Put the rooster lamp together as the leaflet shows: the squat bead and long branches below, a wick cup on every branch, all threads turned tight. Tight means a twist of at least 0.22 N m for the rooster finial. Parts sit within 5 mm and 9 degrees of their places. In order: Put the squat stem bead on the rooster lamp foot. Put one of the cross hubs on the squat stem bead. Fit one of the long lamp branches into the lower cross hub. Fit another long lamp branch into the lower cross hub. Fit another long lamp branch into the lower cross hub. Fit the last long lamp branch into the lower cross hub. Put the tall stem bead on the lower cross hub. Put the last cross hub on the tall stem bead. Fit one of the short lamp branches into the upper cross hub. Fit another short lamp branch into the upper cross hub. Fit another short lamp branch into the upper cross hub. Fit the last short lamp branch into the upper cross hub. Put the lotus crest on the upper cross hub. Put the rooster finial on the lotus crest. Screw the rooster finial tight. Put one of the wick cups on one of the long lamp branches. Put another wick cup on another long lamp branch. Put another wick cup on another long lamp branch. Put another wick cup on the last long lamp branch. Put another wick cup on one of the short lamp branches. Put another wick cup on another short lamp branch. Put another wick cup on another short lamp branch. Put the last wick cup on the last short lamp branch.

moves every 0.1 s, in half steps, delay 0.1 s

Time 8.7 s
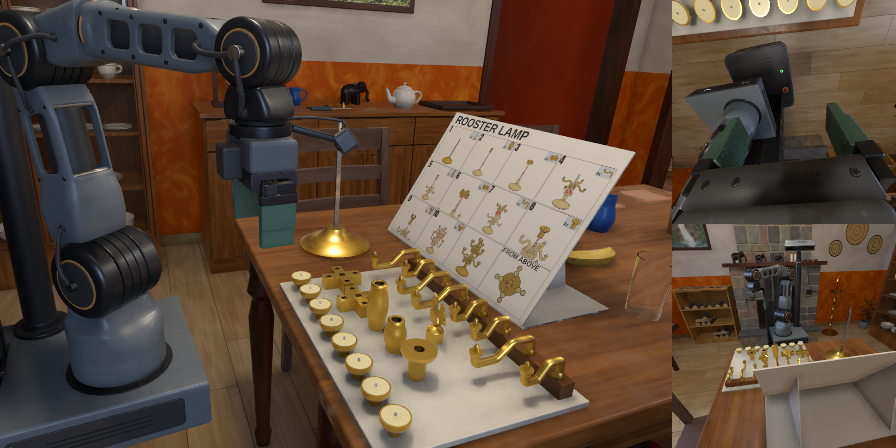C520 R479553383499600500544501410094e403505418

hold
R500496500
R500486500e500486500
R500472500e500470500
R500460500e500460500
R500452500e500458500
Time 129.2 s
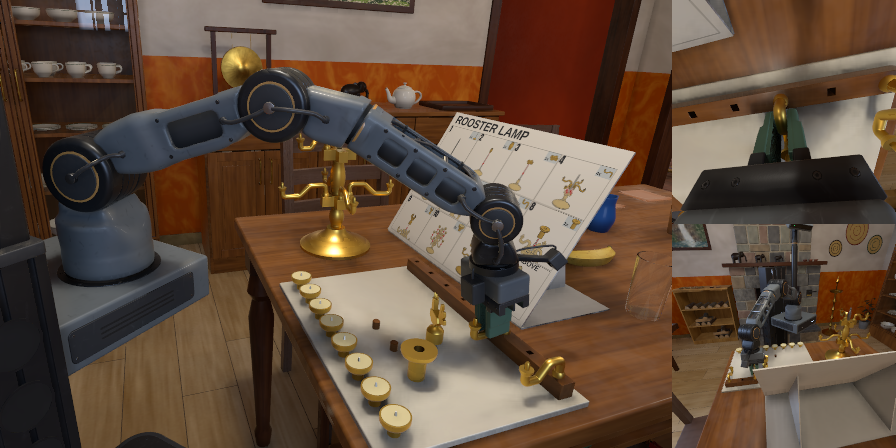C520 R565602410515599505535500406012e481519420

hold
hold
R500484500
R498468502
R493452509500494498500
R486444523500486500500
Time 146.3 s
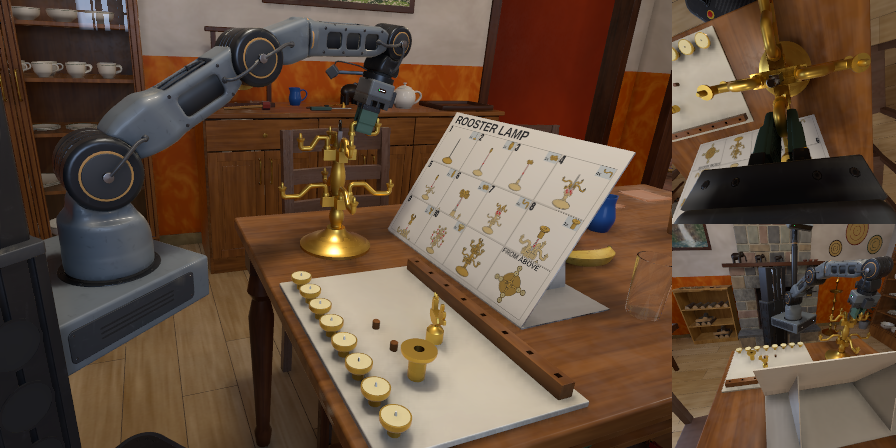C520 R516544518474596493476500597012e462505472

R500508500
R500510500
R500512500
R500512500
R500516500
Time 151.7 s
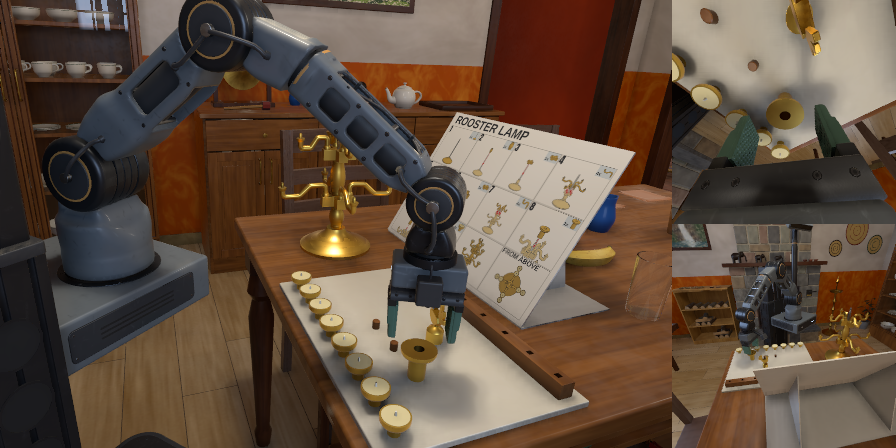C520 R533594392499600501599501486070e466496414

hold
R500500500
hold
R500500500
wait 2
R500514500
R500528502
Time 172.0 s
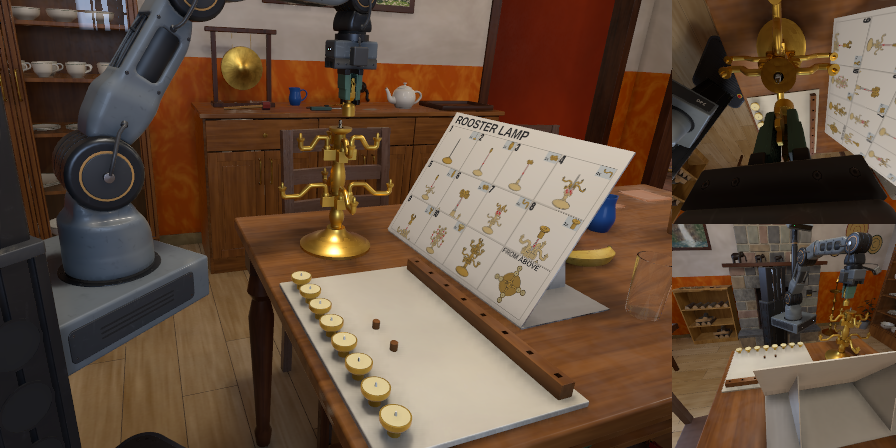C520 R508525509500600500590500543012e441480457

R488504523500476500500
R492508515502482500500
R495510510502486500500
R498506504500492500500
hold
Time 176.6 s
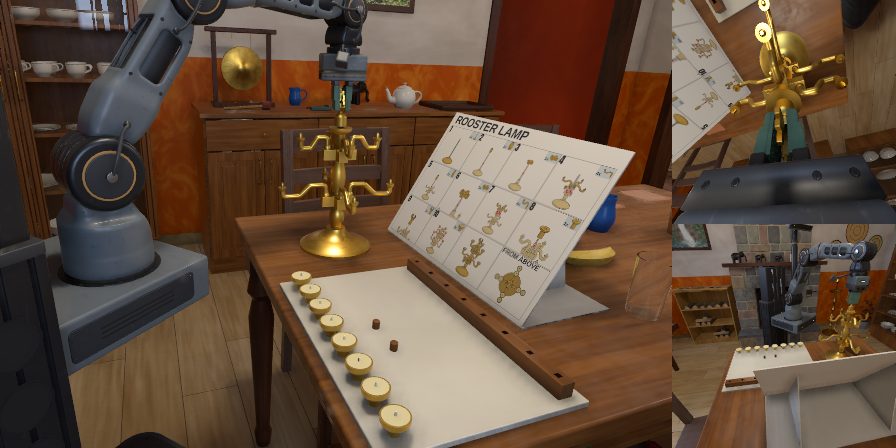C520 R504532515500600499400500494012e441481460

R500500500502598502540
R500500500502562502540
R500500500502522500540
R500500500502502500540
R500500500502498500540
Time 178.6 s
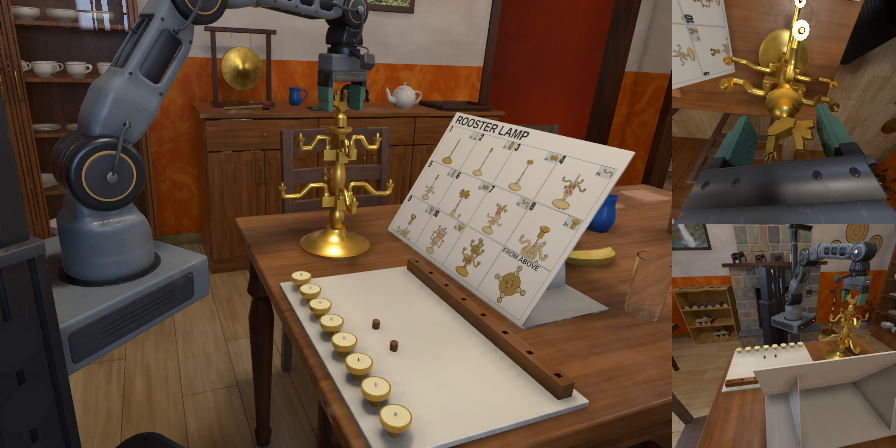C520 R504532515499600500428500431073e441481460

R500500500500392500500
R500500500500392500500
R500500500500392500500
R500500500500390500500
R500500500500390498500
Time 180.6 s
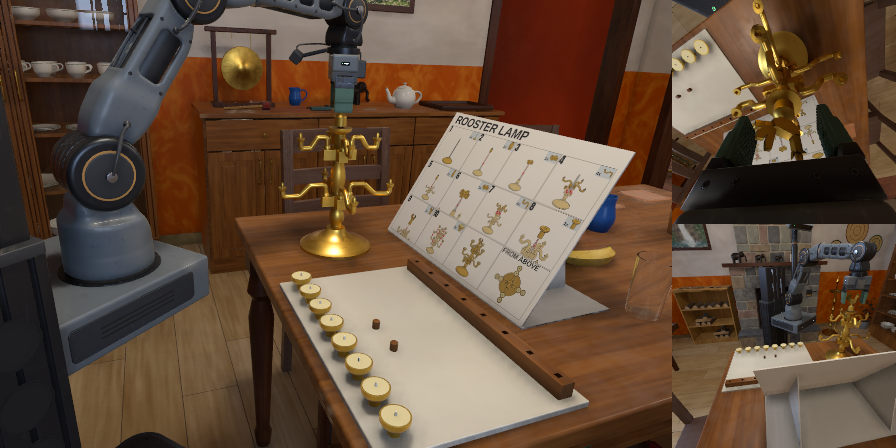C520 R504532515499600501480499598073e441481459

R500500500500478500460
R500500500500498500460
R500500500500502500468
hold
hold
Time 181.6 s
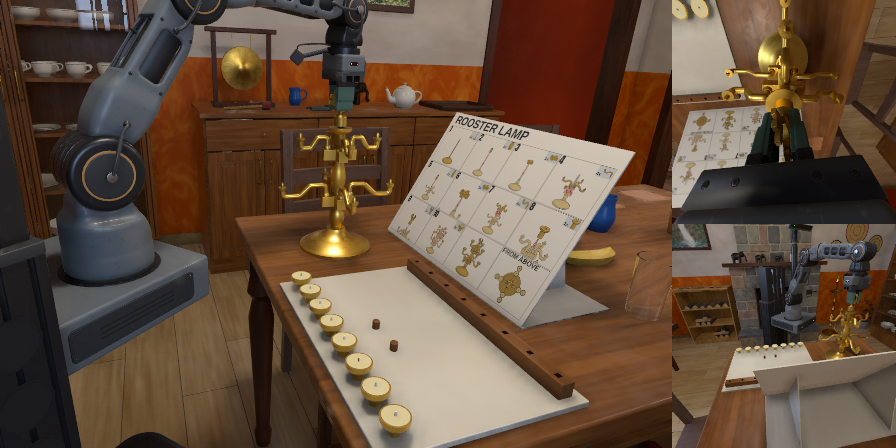C520 R504532515499600500454499589012e441481460

hold
R500500500500508500500
R500500500500546500500
R500500500500586502500
R500500500502604502500
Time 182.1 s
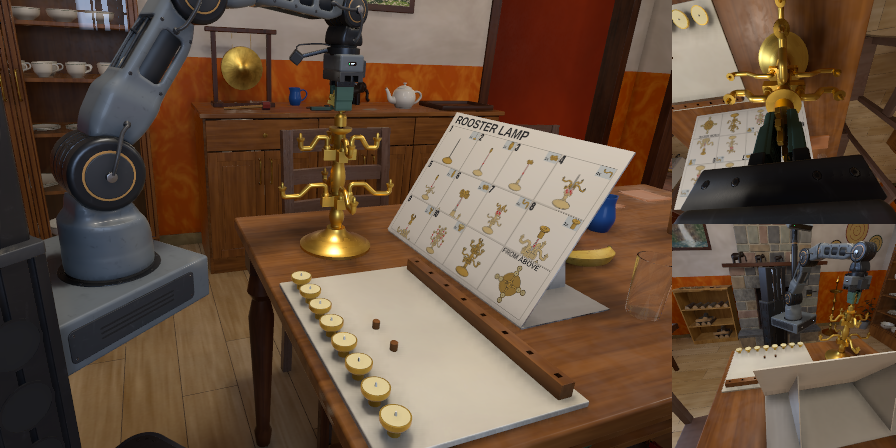C520 R504532515499600500468500595012e441481460

R500500500502608502500
R500500500502608502500
R500500500502608502500
R500500500502608502500
R500500500502610502500
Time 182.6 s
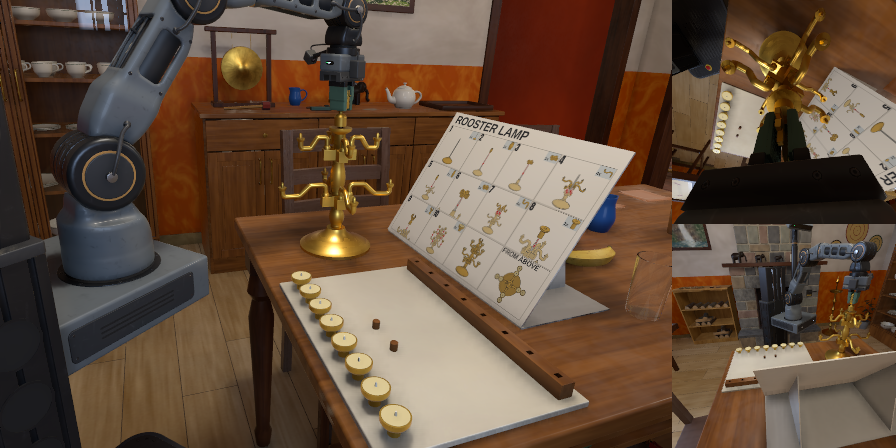C520 R504532515500600500564500577012e441481460

R500500500502610502500
R500500500502608502500
R500500500502608502500
R500500500502608502500
R500498500502608502500
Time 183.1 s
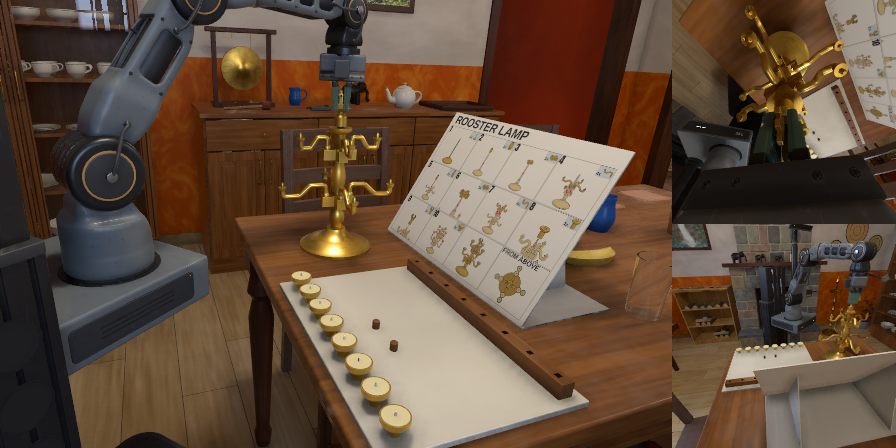C520 R504532515499600500599501484012e441481460

R500498500502610502500
R500498500500608502500
R500498500500608502500
R498498500500608502500
R498498500500608502500
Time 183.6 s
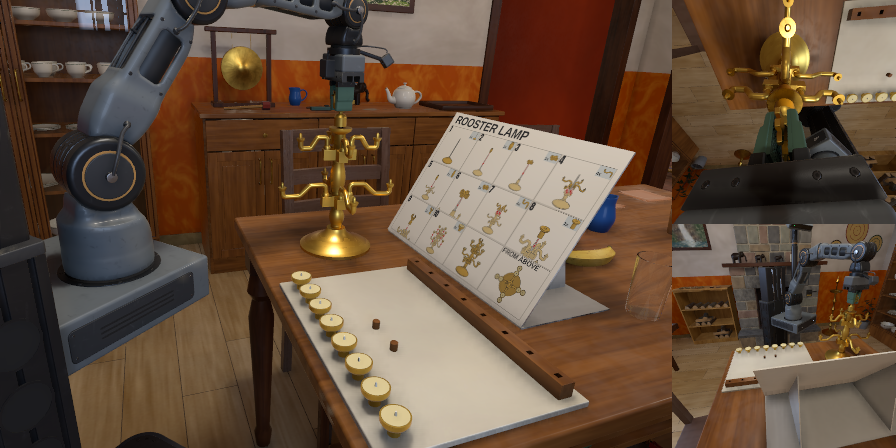C520 R504532515499600500537500407012e441481460

R498498500500610502500
R498498500500610502500
R498498500502608502500
R498498500502608502500
R500498500502608502500
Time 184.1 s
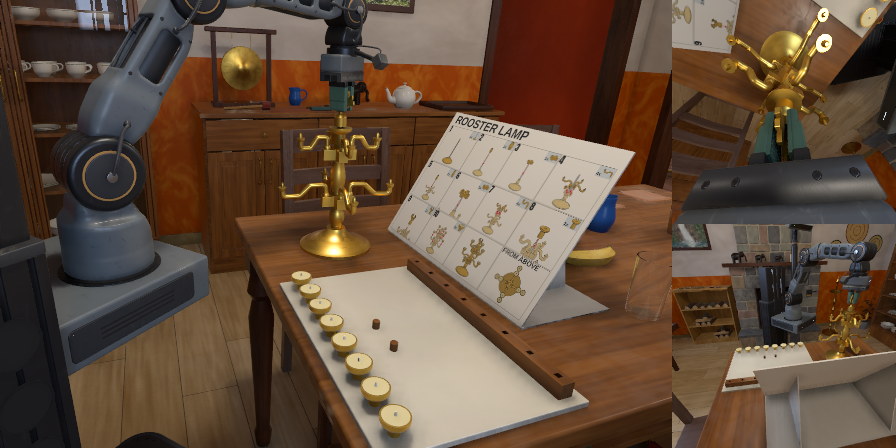C520 R504532515500600500438500421012e440481459

R500498500502608502500
R500498500502608502500
R500498500502608502500
R500498500502610502500
R500498500502602502540
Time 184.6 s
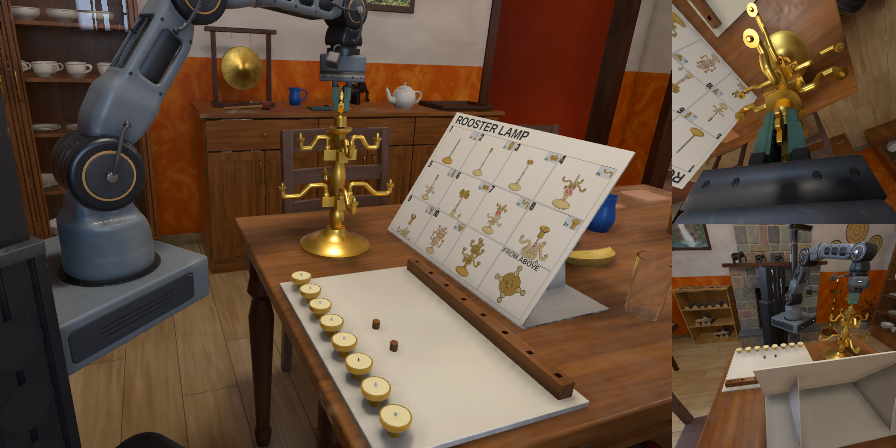C520 R504532515500600499401500512012e441481460

R500498500502562502540
R500498500502522500540
R500498500502504500540
R500498500502500502540
R500500500502498502540
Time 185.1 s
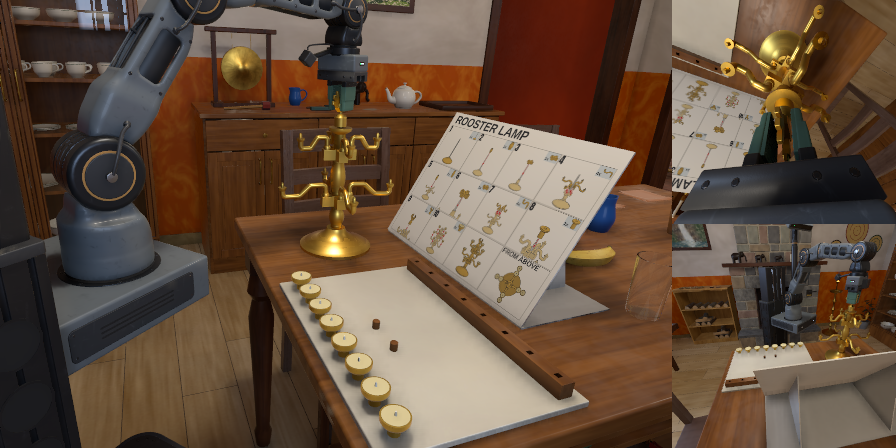C520 R504532515500600500419500558024e441481460

R500502500500498500540
hold
hold
hold
hold
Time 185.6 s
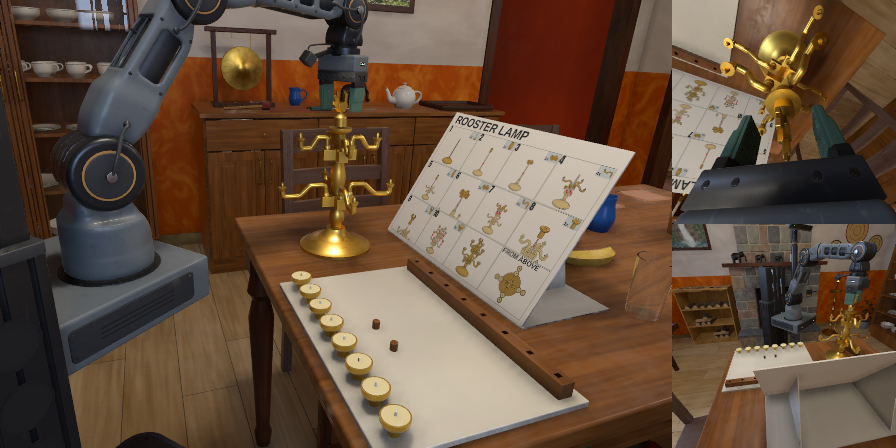C520 R504532515499600500418499557069e441481460

hold
R500500500500494500500
R500500500500454500500
R500500500500414500500
R500498500500396498500
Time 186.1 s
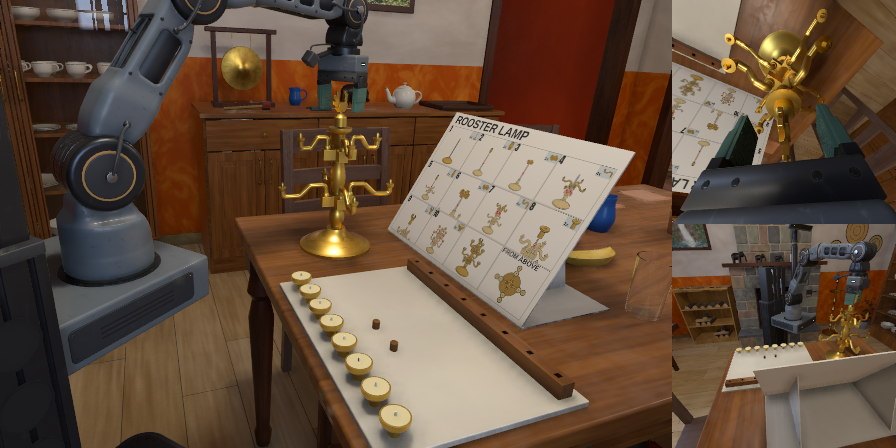C520 R504532515499600500410499545073e441481460

R500498500502392498500
R500500500502392500500
R500500500500392500500
R500500500500390498500
R500500500500392498500
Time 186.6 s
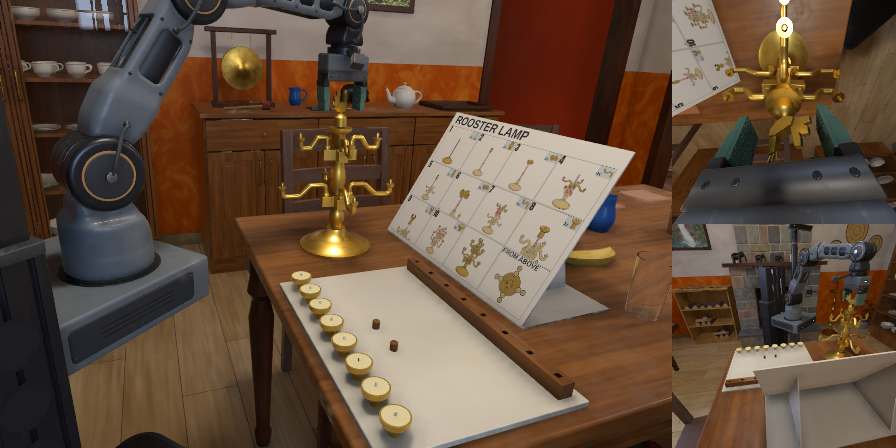C520 R504532515499600501415499447073e441481459

R500500500500392498500
R500500500500392500500
R500500500500392500500
R500500500500392498500
R500500500500392498500
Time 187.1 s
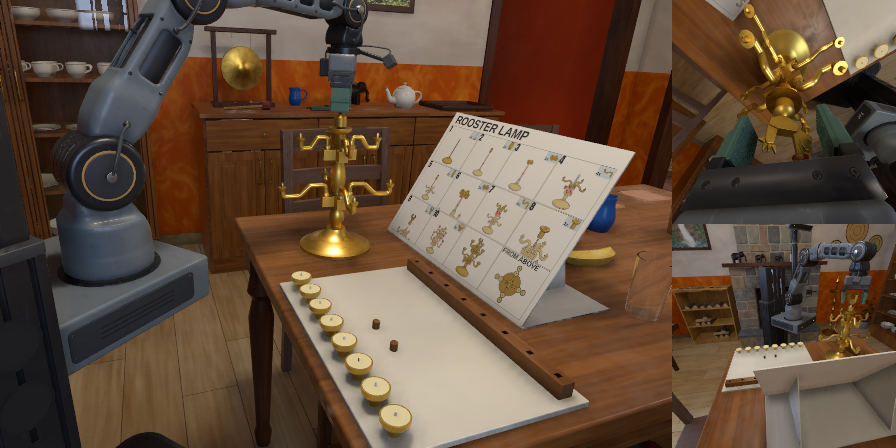C520 R504532515499600501502501400073e441481460

R500500500500392500500
R500500500500392500500
R500500500500392498500
R500500500500392498500
R500500500500392500500
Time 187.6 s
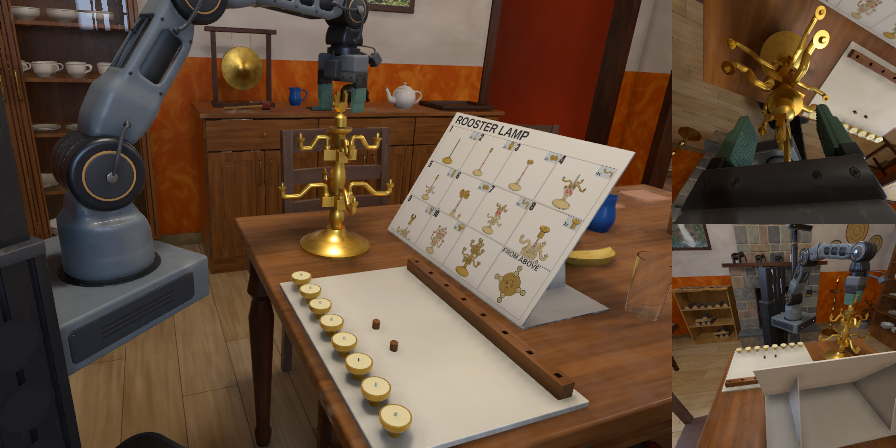C520 R504532515499600501587501451073e441481459

R500500500500392500500
R500500500500392498500
R500500500500392498500
R500500500500392500500
R500500500500392500500
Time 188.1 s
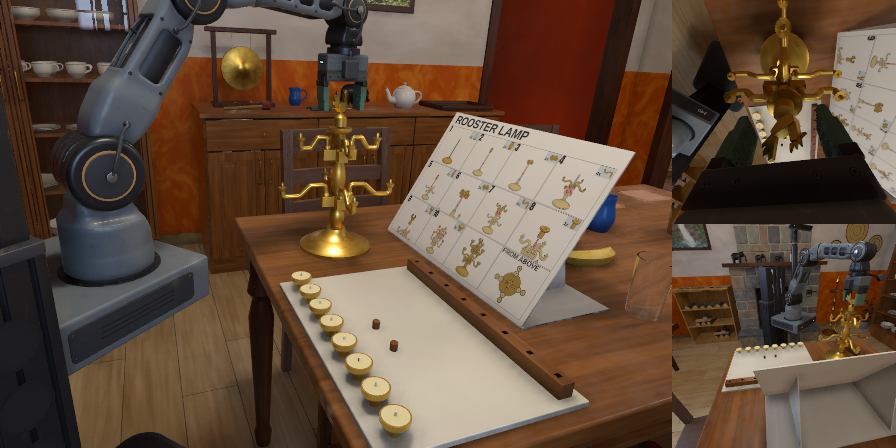C520 R504532515499600500587500550073e441481460

R500500500502392498500
R500500500502392498500
R500498500500392498460
R500500500500392498460
R500500500500398500460
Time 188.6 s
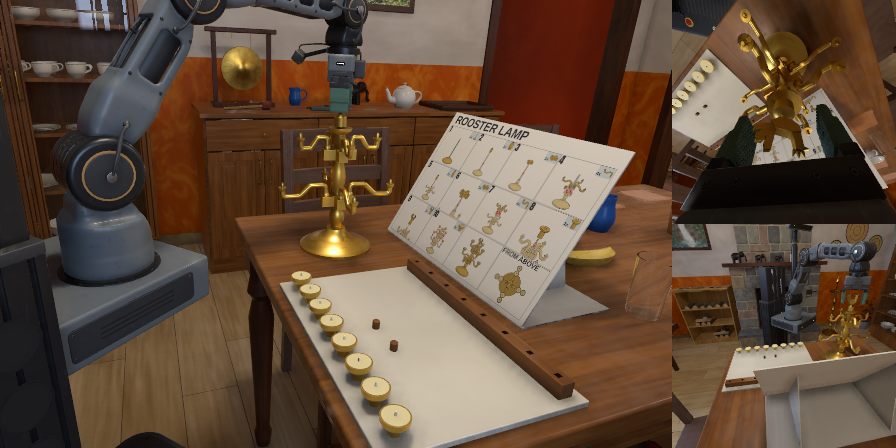C520 R504532515499600501502499600073e441481459

R500500500500438500500
R500500500500480500460
R500500500500496500465
R500500500500500500500
hold
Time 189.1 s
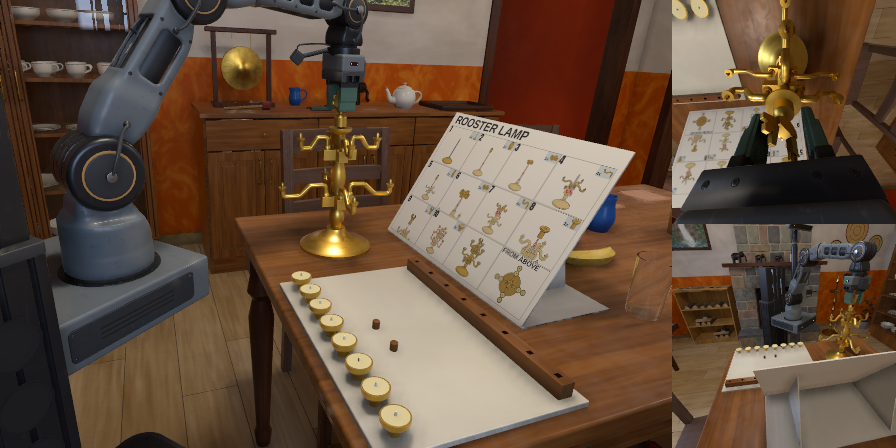C520 R504532515499600501454499589037e441481460

hold
hold
hold
R500500500500500500480
hold
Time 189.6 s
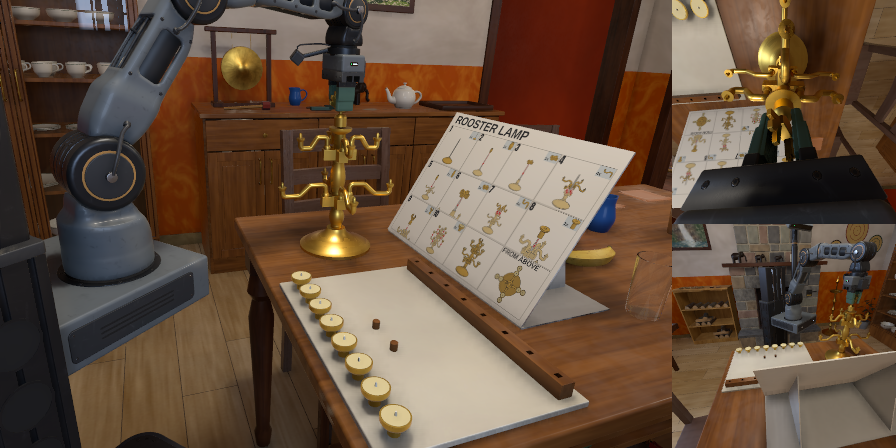C520 R504532515499600501454499589016e441481460

hold
hold
R500500500500524500500
R500500500500568500500
R500500500500600502500
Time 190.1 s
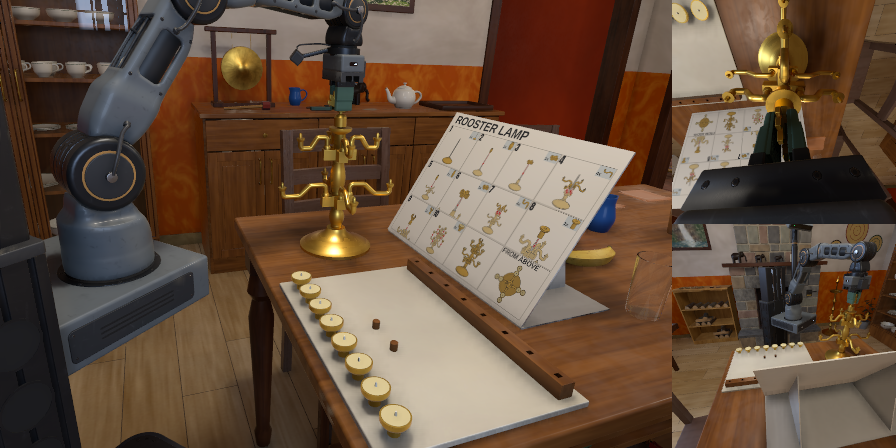C520 R504532515499600500468499595011e441481459

R500500500500608502500
R500500500500608502500
R500498500500608502500
R500498500502608502500
R500498500502608502500
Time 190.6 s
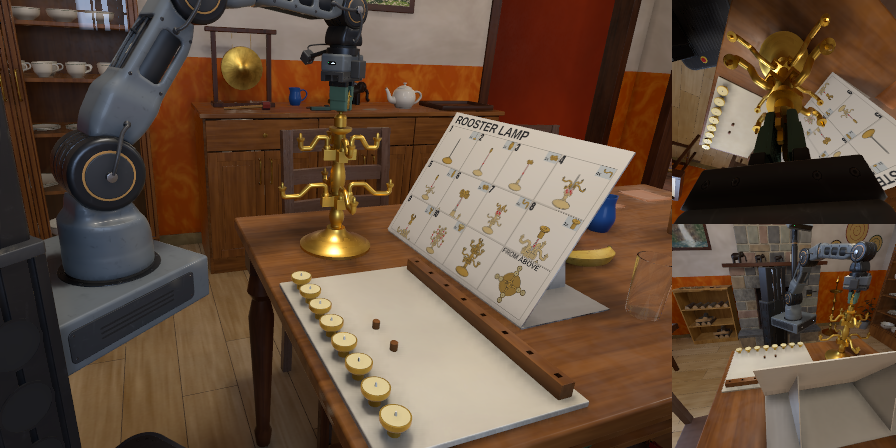C520 R504532515500600500564500577011e441481460

R500498500502610502500
R500498500502610502500
R500498500502608502500
R500498500502608502500
R500498500502608502500
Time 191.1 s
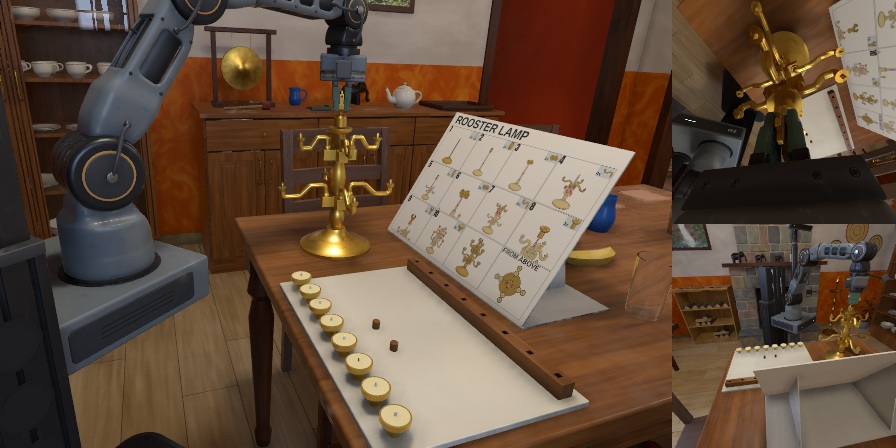C520 R504532515499600500599501484011e441481460

R500498500502608502500
R500498500500608502500
R498498500500608502500
R498498500500610502500
R498498500500610502500
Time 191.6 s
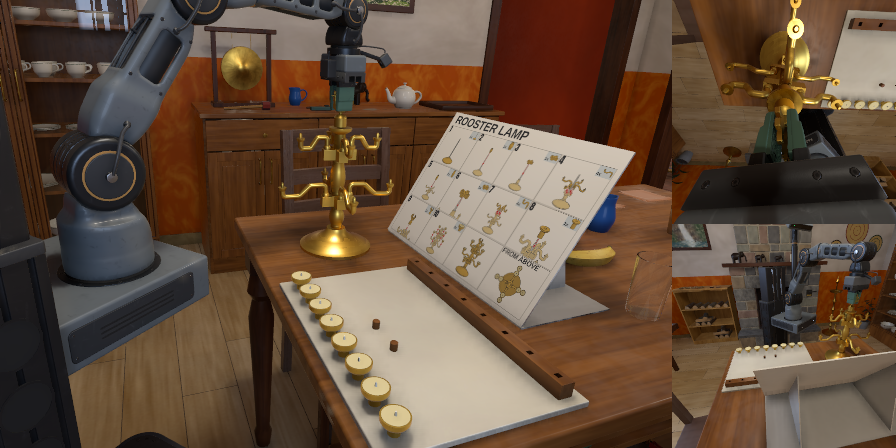C520 R504532515500600500546500411011e441481460

R498498500500608502500
R498498500502608502500
R498498500502608502500
R498498500502608502500
R498498500502608502500
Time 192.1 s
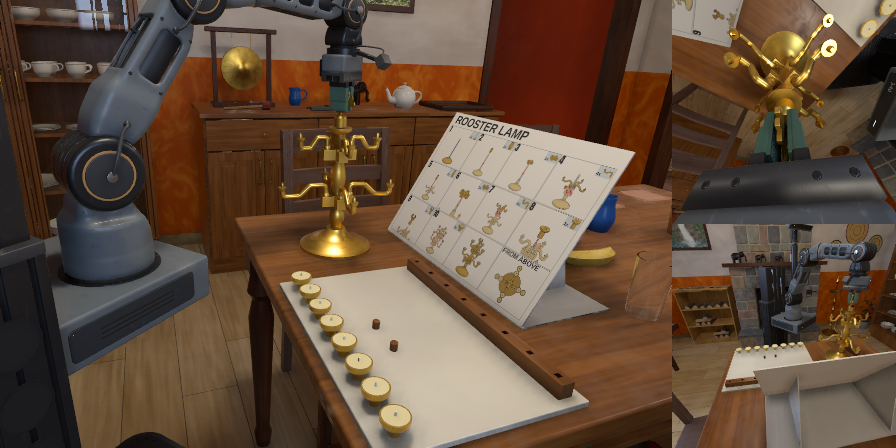C520 R504532515500600500447500415011e440481459

R500498500502610504500
R500498500502610502500
R500498500502608502500
R500498500502608502500
R500498500502608502500
